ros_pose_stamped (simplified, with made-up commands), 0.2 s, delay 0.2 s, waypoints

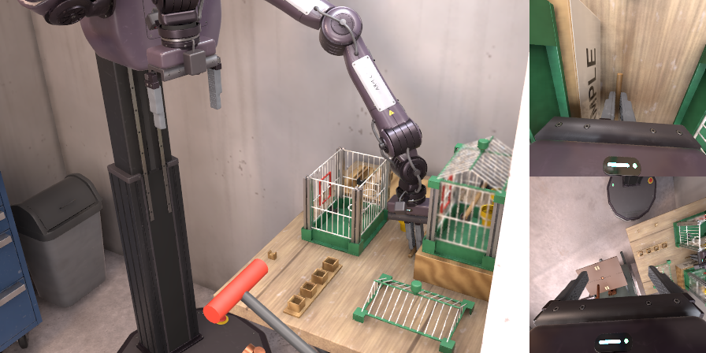R 405 -182 479, 0 0 -100, 0 100 0, 110. L 559 334 15, 15 4 -99, -96 -24 -15, 8. Base. Camera 1231 -745 863, -66 59 -47, 68 73 -4
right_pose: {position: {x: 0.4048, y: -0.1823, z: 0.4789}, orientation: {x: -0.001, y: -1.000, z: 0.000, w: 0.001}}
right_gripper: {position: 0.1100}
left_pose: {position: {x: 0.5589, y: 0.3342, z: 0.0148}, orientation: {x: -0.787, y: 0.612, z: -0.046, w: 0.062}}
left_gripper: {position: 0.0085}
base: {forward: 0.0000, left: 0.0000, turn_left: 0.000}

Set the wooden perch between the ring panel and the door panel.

right_pose: {position: {x: 0.4044, y: -0.1815, z: 0.4791}, orientation: {x: -0.001, y: -1.000, z: 0.000, w: 0.001}}
left_pose: {position: {x: 0.5565, y: 0.3332, z: 0.0591}, orientation: {x: -0.786, y: 0.613, z: -0.047, w: 0.064}}
left_gripper: {position: 0.0000}
base: {forward: 0.0001, left: 0.0000, turn_left: 0.001}
